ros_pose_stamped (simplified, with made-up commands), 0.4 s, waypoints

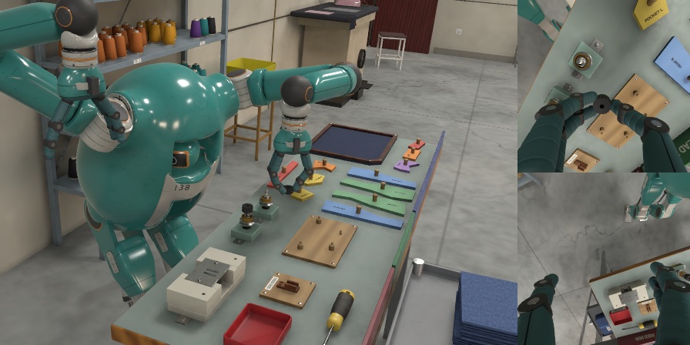R 285 -419 1126, 0 0 -100, 0 100 0, 126, tips 0 -75 146, 12 74 147, -12 74 147. L 447 26 955, 1 0 -100, 62 78 1, 16, tips 0 17 146, 12 -17 147, -12 -17 147. Base. Camera 1158 -962 1495, -58 71 -39, 76 65 6
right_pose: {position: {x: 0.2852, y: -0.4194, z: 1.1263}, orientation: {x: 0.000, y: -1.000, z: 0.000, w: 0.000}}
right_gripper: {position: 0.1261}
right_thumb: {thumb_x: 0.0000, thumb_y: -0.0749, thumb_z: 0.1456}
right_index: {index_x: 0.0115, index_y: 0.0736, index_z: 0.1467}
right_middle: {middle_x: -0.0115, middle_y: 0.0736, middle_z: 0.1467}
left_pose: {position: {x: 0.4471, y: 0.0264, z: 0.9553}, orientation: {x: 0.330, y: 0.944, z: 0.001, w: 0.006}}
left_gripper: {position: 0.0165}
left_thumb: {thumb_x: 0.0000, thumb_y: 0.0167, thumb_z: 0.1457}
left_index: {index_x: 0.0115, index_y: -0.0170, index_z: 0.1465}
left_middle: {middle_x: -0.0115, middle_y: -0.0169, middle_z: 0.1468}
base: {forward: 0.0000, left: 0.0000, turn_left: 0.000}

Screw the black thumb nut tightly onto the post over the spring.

right_pose: {position: {x: 0.2851, y: -0.4192, z: 1.1264}, orientation: {x: 0.000, y: -1.000, z: 0.000, w: 0.000}}
left_pose: {position: {x: 0.3792, y: 0.0289, z: 0.9471}, orientation: {x: 0.247, y: 0.969, z: -0.003, w: 0.003}}
left_gripper: {position: 0.0014}
left_thumb: {thumb_x: 0.0000, thumb_y: 0.0068, thumb_z: 0.1423}
left_index: {index_x: 0.0115, index_y: -0.0113, index_z: 0.1452}
left_middle: {middle_x: -0.0115, middle_y: -0.0100, middle_z: 0.1447}
base: {forward: -0.0001, left: 0.0001, turn_left: 0.000}
